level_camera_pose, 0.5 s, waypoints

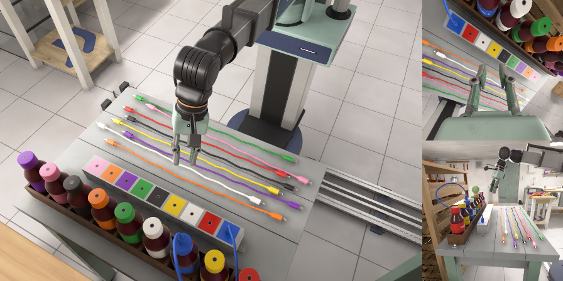R -66 628 423, -16 95 -28, -97 -20 -12, 27. Base. Camera 1666, -1 80 60, 100 1 0
R484657356484595472403480488027 B500500500

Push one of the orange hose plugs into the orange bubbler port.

R460667385462591512421474445027
